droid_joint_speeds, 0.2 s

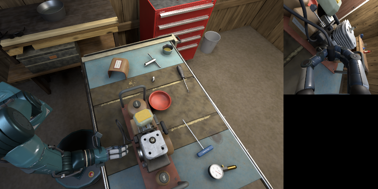R joints 80 32 42 132 -70 -63 39, 139 -508 160, 64 -64 -42, -14 -63 76, 11, tips 0 -13 122, 10 13 123, -10 13 123. Torso joints 837. Camera 63 -629 797, 46 22 -86, 43 -90 0

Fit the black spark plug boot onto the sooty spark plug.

[0.25, -0.31, -0.32, -0.32, -0.41, -0.21, 1.24, 1.00, 0.000, 0.000, 0.000, 0.000, 0.000, 0.000, 0.000, 0.000, 0.000, 0.000]
